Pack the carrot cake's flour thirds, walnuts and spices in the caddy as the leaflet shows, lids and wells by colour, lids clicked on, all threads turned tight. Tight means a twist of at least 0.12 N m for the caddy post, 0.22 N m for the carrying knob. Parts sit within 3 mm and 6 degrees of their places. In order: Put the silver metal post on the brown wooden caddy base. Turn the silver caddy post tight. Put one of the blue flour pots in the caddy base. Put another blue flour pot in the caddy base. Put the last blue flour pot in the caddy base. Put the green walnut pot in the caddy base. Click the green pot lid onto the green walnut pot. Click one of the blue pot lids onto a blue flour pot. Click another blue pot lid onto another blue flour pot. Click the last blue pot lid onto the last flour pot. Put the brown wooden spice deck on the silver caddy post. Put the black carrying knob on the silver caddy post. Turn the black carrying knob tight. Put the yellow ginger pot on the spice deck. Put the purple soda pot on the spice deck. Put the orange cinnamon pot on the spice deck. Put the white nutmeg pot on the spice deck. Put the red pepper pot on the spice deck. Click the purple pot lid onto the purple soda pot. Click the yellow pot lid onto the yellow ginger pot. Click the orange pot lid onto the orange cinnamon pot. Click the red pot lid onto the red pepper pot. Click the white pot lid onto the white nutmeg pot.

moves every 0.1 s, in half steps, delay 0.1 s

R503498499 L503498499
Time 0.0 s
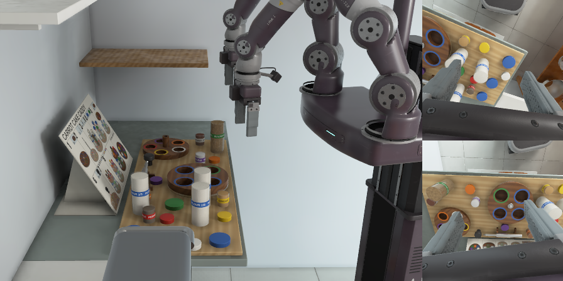C522 R524619665501600500526500403094e566510645 L531624582501600500525499403094e574517560

B500497498
B502488493
B503475487
R498502506 L498500506 B505464481
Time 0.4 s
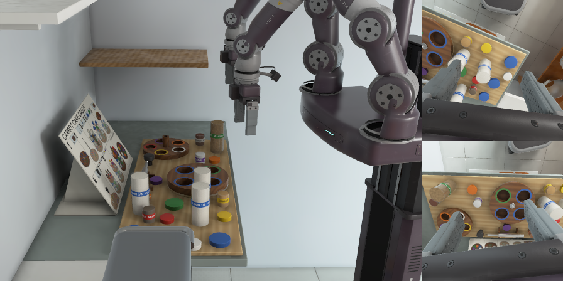C522 R525618667501600500525500403094e566510647 L530624584500600500524500403094e573517563

B506454475
B506447471
B506443469
B506442468
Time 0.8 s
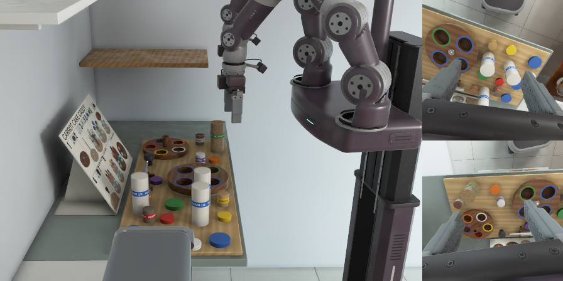C522 R523619696501600500517499401094e563510668 L521624613501600499516499401094e565517584

B506443468
B506447471
B506454475
B505463480
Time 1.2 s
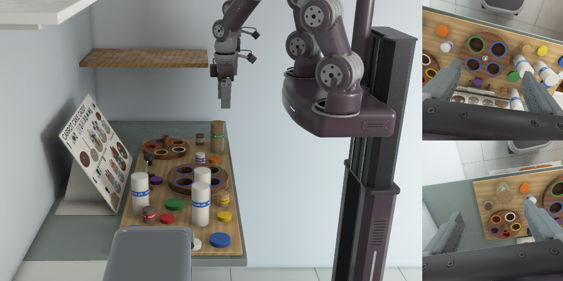C522 R525619727501600499508499400094e562510696 L516624644501600499507499400094e556517611

B503474486
B501487493
hold
hold
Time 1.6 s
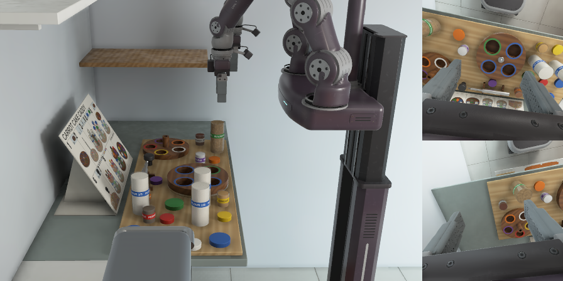C522 R526619739501600499504499400094e563510709 L514624656501600499504499400094e553517625

hold
hold
hold
hold
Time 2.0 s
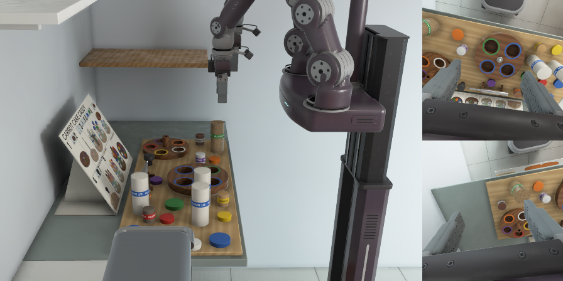C522 R526619737501600500504500400094e562510709 L515624655501600499504499400094e553517625

hold
hold
hold
R501498496500500500462 L499500497500498500460
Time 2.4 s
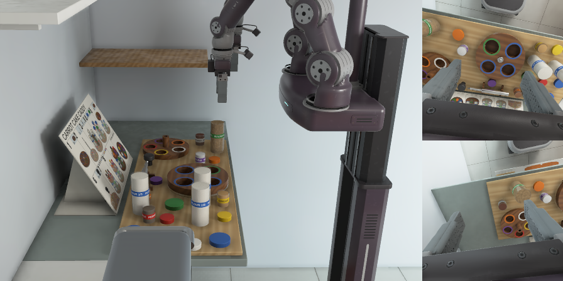C522 R526619738501600499504499400094e562510709 L515624656501600499504499400094e553517625

R498500484496500499500 L492508497500494500460
R493502464490500501500 L481518492501486503460
R485504432483500500500 L460534485499470504500
R479504406474500499500 L441548477501456506500
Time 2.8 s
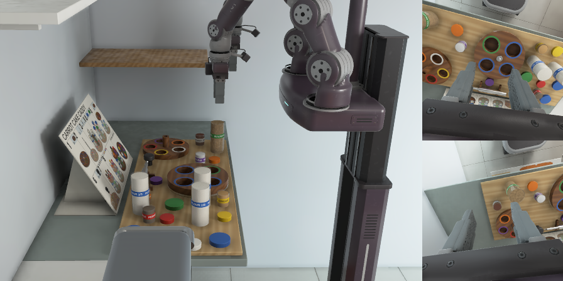C522 R525619733501600495504494400056e562510709 L511627655500600499512499401052e551518626

R474506388468500500500 L429560474503448507500
R473506383467500499500 L422564472503444507500
R474506384466500501500 L422566472503444507500
R474504384466500501500 L422566472503444507500
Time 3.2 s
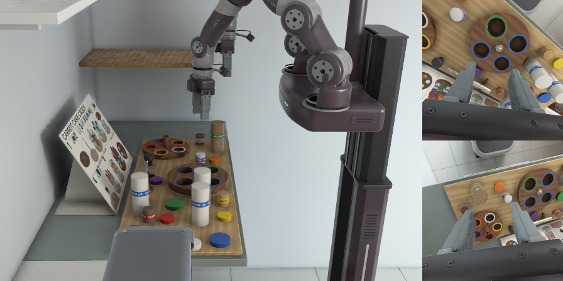C522 R519621709502596474504473404056e558511706 L495640650497600500549501413052e538528627

R474502384466500501500 L422566472503442509500
R474502384466500501500 L422566472503442509500
R474502384464500500500 L422566472506442509500
R474502384464500500500 L422564472506444509500
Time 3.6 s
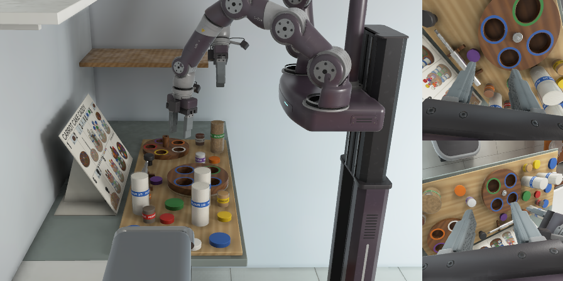C522 R514622685503588452503452412056e551514703 L478655644493600499581505441052e526543626

R474502388466500501500 L422566472506444509500
R475500397469502503500 L422566472506444509500
R485500422474502502500 L426560474506446509500
R492498451483500500500 L435554475507452507500
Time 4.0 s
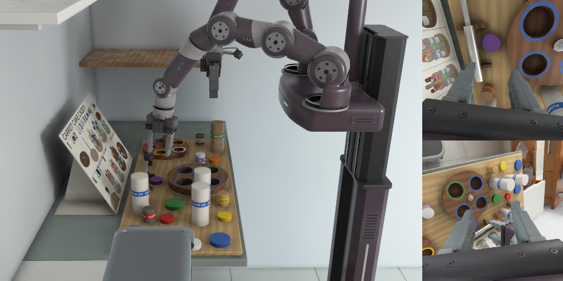C522 R508623665504576435503435424056e542520698 L463668639489599499596510475052e516561623

R497498476 L453540483506464506500
R500498493496502502500 L471524490503478507500
L486508496501490506500
hold
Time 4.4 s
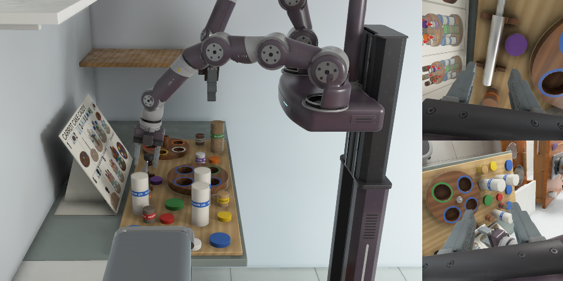C522 R507623658503571430503429429056e539522696 L452678635486599499599514503052e512575620

hold
R501498498
hold
hold
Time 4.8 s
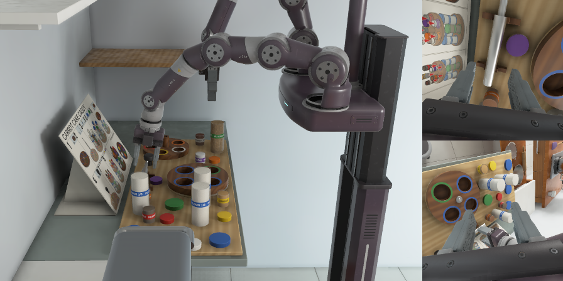C522 R507623658503571429503429429056e539522697 L452678635485599499599515503052e512576620

R504498498
R504496498 L504496498
R504496498
hold
hold
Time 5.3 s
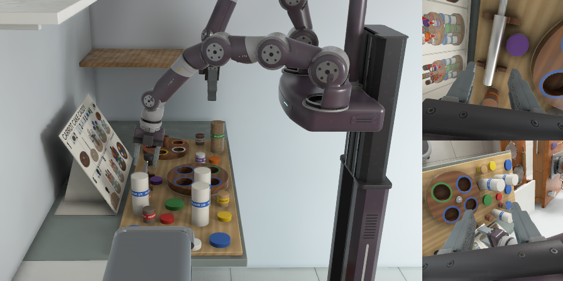C522 R507623658503571429503429429056e539522696 L452677635485599499599515503052e512575620

hold
L505500503500500507500
L509500508500500517500
L511500509500500522500
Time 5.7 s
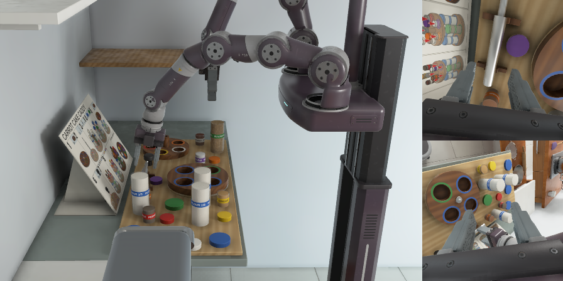C522 R507623658503571429503429429056e539522696 L452678636481598499598519503052e512575620

L511500509499500519500
L508498506499500512500
L504498501
hold
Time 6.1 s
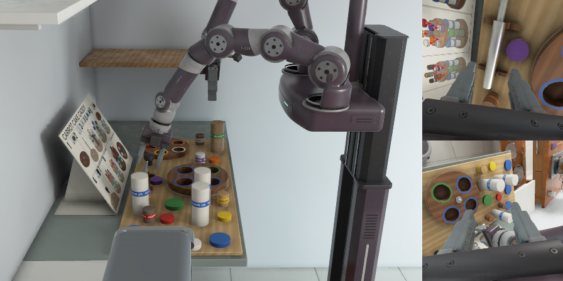C522 R507623658503571429503429429056e539522696 L454678638470595499595530503052e514570623

hold
L503498499500500500480
L503498499
hold
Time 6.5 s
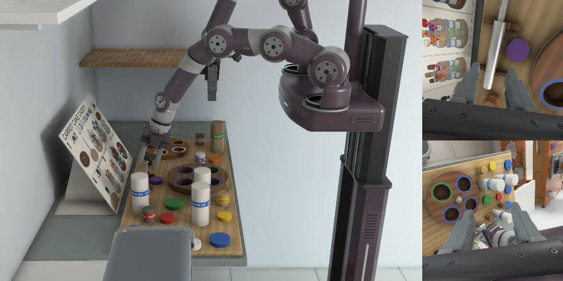C522 R507623658503571429503429429056e539522696 L454678638470595499595530503032e514570623

hold
L501500498
L498510499
L494522498500502500500
L492532497
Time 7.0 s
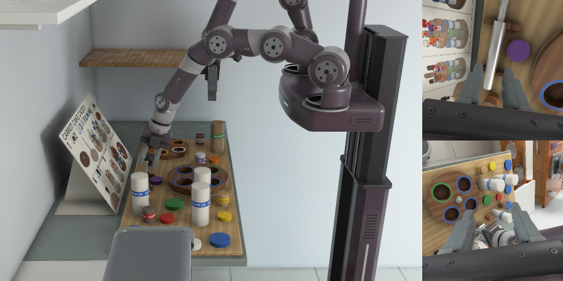C522 R507623658503571429503429429056e539522696 L453679638470596499595530503032e514571623

L489538498
L489542498500500500500
L489542498
L491534499
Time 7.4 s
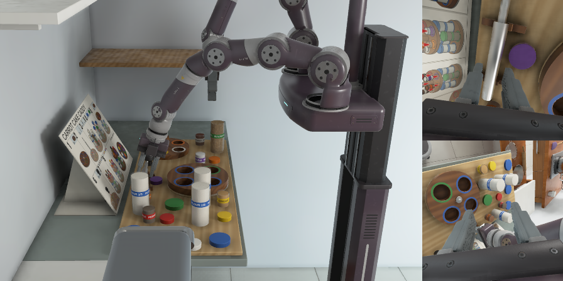C522 R507623658503571429503429429056e539522696 L451688637471596499596529502032e513581622

L494526498
L497512498
hold
L503498499
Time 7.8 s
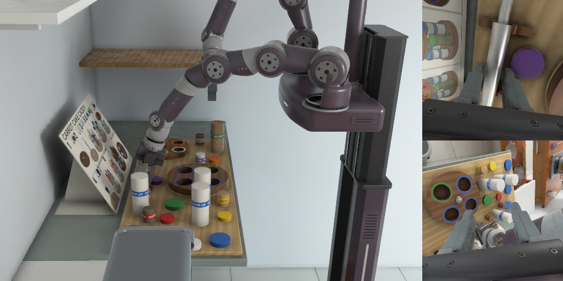C522 R507623658503571429503429429056e540522696 L449694637471596499596529502032e512589622

hold
L503498499500500500468
hold
hold
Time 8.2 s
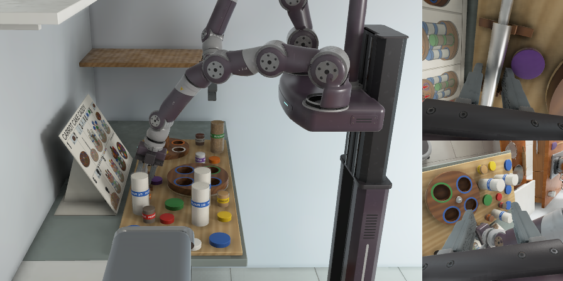C522 R507623658503571429503429429056e539522696 L449694637471596499596529502022e512589622

hold
L503496499
L503484499
L504466498
L513438499506500499500
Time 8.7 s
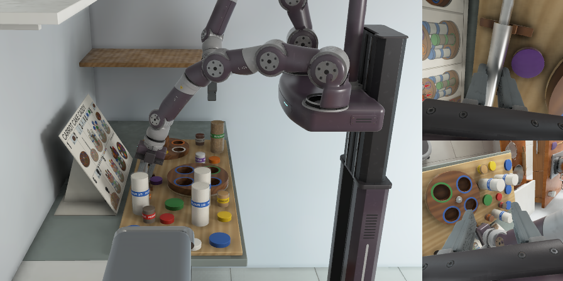C522 R507623658503571429503429429056e539522696 L449692637471596499596529502021e512588622

L528420497512502496500
L553428497520502492500
L574446494527504489500
L583456491532504488500
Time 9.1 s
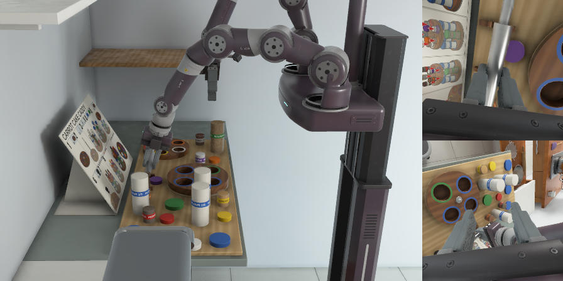C522 R507623658503571429503429429056e539522696 L455679637473596507596527503021e513570620

L588458491535504487500
L592458492537504488500
L598454491539506488500
L599452492541506486500
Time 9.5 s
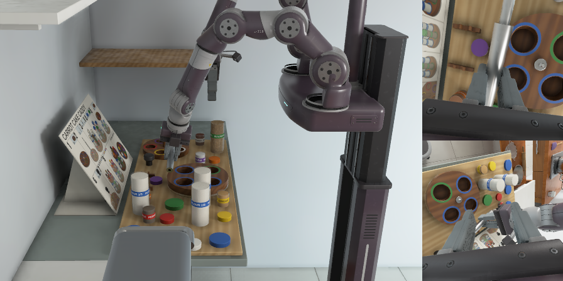C522 R507623658503571429503429429056e539522696 L474670636481593531598518506021e520557610

L601452493541506486500
L599454492538506487500
L595454491538506487500
L581460494532504488500
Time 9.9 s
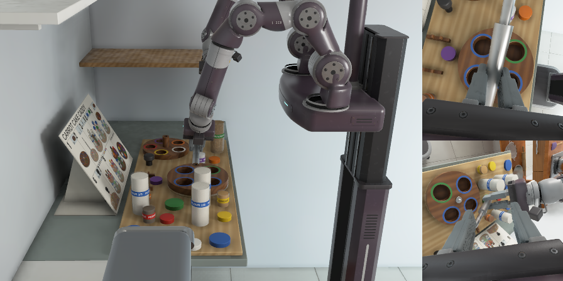C522 R507623658503571429503429429056e539522696 L497659633492580559600506506021e529550599

L558472496523504491500
L533484498515502496500
L514492500
hold
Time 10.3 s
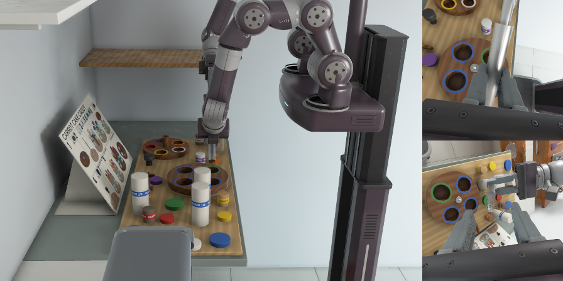C522 R507623658503571429503429429056e539522696 L508654633497571571600500505021e532548593

hold
hold
R501512491500498500500
R499526480
R500536468
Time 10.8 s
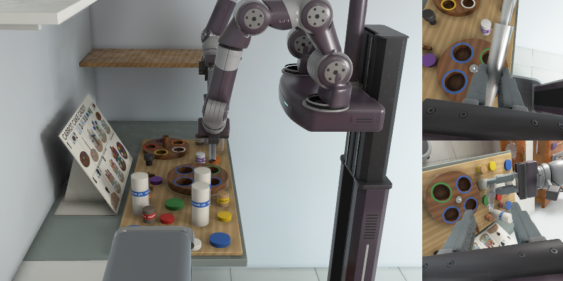C522 R507624657503571429503429429056e538522696 L508654633497571571600500505021e532548593

R501540462
R503540459500500500500
R505538460
R505534465
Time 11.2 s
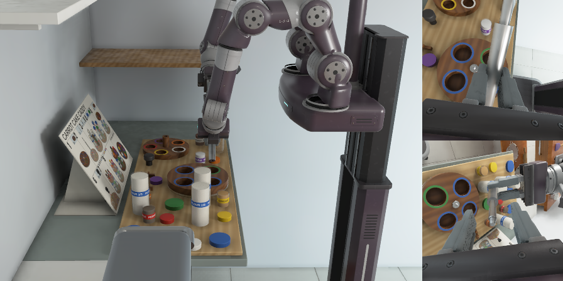C522 R507632651504571429503429429056e533528692 L507654633497571571600500505021e532548593

R505526472
R503514485
hold
hold
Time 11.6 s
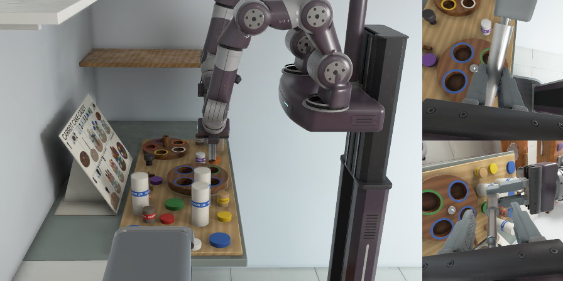C522 R507639644504571430503429429056e529533687 L507654633497571571600500505021e532548593

hold
R503498499
R503498499500500500460
R503498499500500500460
R503498499500500500460
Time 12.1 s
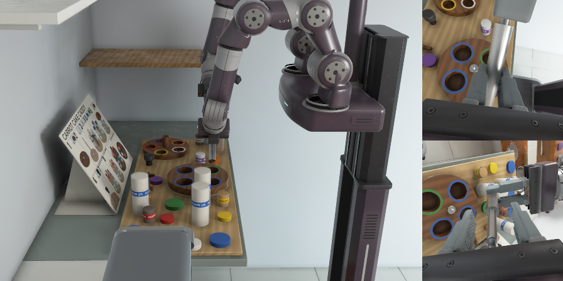C522 R507639644504571430503429429044e530533687 L507654633497571571600500505021e532548593

R502498501500500500484
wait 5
R503498502
hold
hold
R502498501 L503498499500500500540
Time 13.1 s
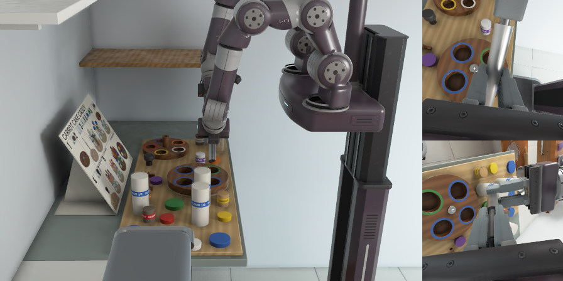C522 R507639644504571430503430429012e530533687 L507654633497571571600500505021e532548593

L503498499500500500540
L503498499502502501538
hold
L502500501500500500500
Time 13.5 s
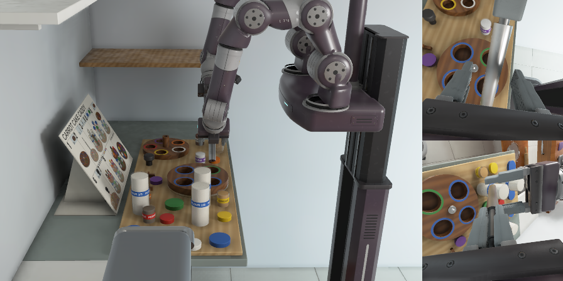C522 R507639644504571430503430429012e529533687 L508654633497571571600500504063e532548593

hold
L501496498
L502488489
L505478479
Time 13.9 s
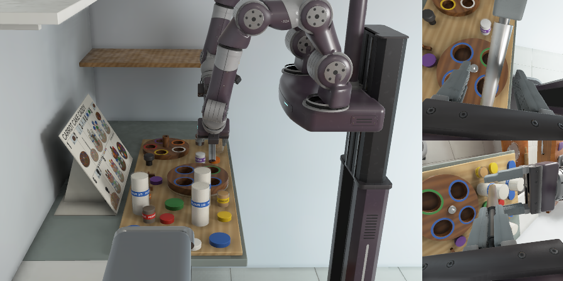C522 R507639644504571430503430429012e529533687 L507654633497571571600500504067e532548593

L507464468495504504500
L511458462489510509500
L520482460479522517500
R503498499501498503500 L528512461467534524500
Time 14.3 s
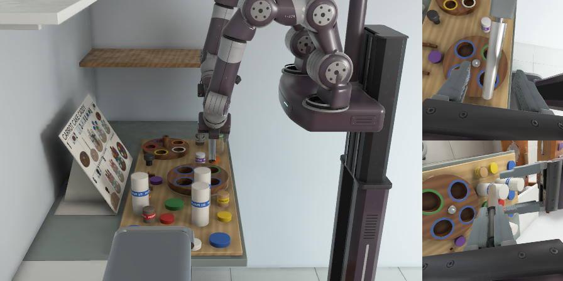C522 R507639644504571430503430429012e529533687 L508647626497573568600504501067e536541590

R500498500502490511500 L530528462461540526500
R497500501505480521500 L528530461461544526500
R497500501509466530500 L531528461461546522500
R497500498510456538500 L532528459461546519500
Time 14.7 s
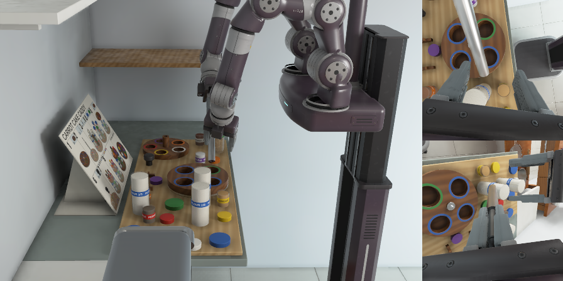C522 R507639644504573432514432428012e530533687 L514652618498587549594519471067e541537592

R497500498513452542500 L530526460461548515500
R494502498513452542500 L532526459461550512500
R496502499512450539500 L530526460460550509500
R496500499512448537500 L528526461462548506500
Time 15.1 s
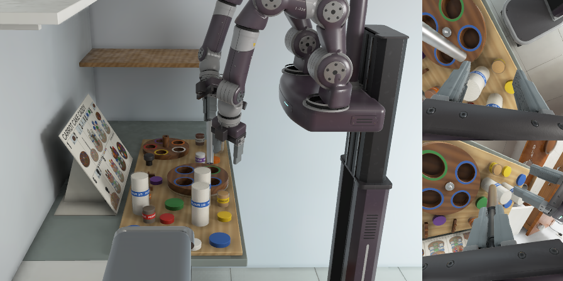C522 R505640643503580440557449435012e533531684 L520658609500597523575516435067e543536596

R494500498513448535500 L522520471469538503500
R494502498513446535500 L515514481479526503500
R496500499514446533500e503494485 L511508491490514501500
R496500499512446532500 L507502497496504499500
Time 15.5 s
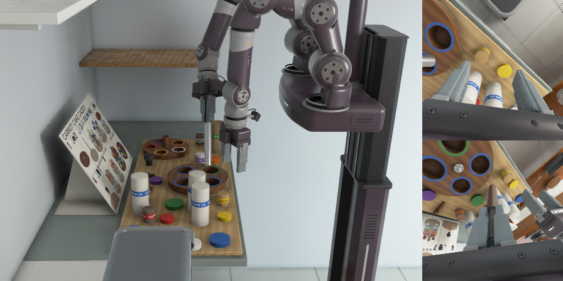C522 R504641643503586449589474462012e535531681 L524662602500600502553502415067e536536600

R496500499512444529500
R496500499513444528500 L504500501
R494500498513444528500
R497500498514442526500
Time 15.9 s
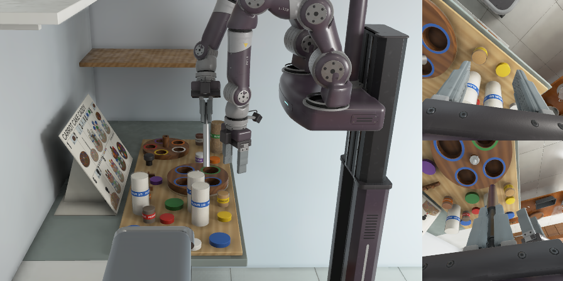C522 R502642643503591459600497501012e535530678 L525662602500600500551500414067e534536601

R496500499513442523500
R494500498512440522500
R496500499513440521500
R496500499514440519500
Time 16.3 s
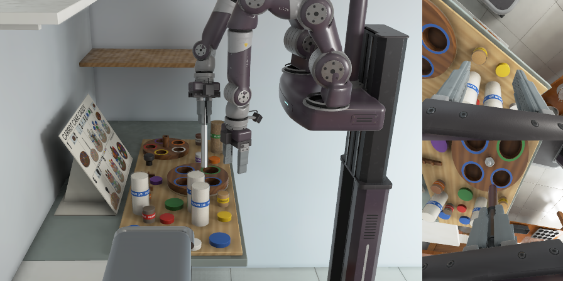C522 R501642643502595468591511539012e536530675 L525662602500600500551500414067e534536601

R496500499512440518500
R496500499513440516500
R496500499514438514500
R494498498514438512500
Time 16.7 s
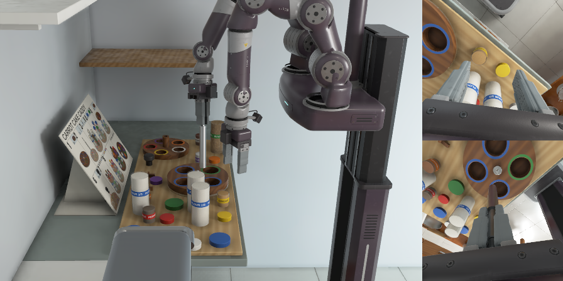C522 R499643643501598480557516581012e536531671 L525662602500600500551500414067e534536601

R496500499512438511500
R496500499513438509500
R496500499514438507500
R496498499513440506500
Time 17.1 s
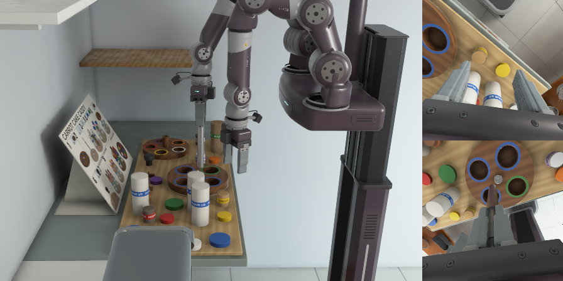C522 R498643642501600491512509599012e536532668 L525662602500600500551500414067e534536601

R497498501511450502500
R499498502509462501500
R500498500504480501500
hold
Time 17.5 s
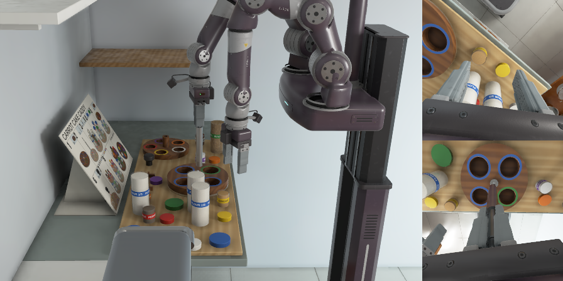C522 R496644642500600500474500597012e536533665 L525662602500600500551500414067e534536601

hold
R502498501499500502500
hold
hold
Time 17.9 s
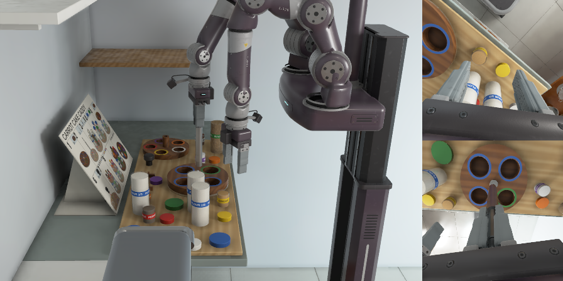C522 R496644642500600500471500596012e536533665 L525662602500600500551500414067e534536601

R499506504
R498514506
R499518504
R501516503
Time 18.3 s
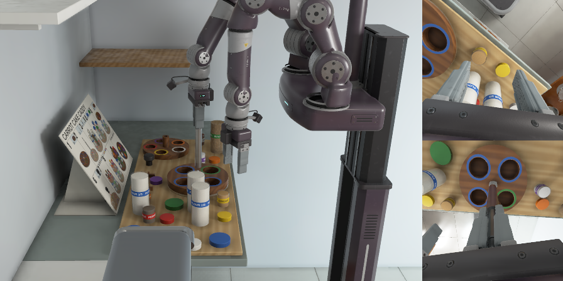C522 R496645643500600500471500596012e535534665 L525662602500600500551500414067e534536601

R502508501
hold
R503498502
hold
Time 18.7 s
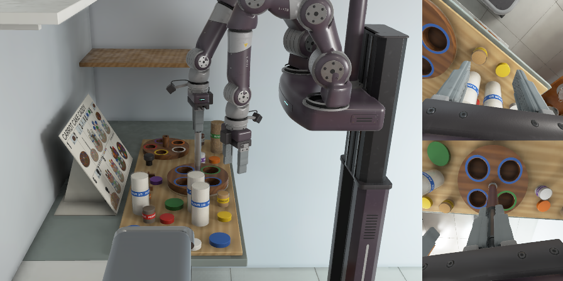C522 R495648643500600500471500596012e534536664 L525662602500600500551500414067e534536601

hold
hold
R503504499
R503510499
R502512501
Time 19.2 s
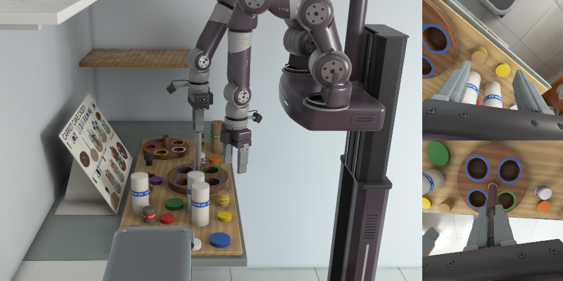C522 R496649643500600500471500596012e533536664 L525662602500600500551500414067e534536601

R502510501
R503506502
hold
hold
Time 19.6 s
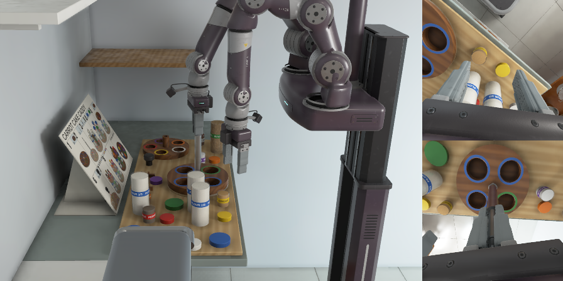C522 R495651643500600500471500596012e532538663 L525662602500600500551500414067e534536601

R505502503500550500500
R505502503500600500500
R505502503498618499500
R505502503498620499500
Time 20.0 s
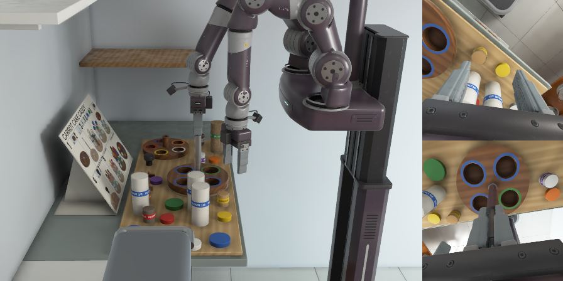C522 R495651643500600500507500600012e532538663 L525662602500600500551500414067e534536601

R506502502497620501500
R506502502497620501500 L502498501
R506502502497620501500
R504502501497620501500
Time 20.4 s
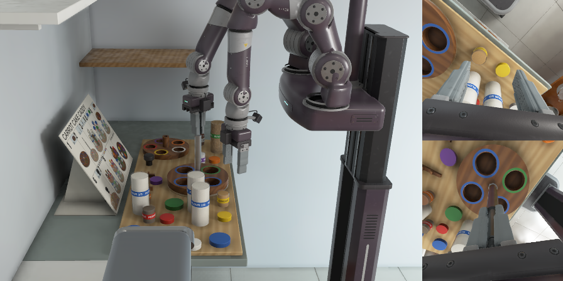C522 R495651643500600501575500566012e532538663 L525663602500600500551500414067e534536601

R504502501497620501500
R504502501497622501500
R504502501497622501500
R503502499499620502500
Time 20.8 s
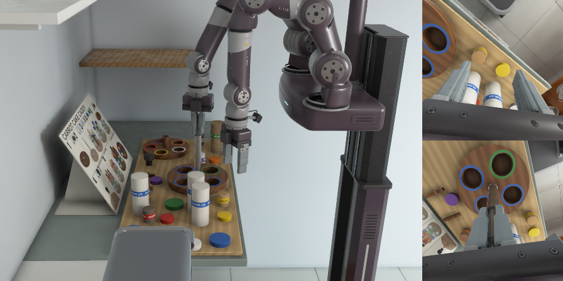C522 R496651643500600501596500472012e532538663 L525662602500600500551500414067e534536601

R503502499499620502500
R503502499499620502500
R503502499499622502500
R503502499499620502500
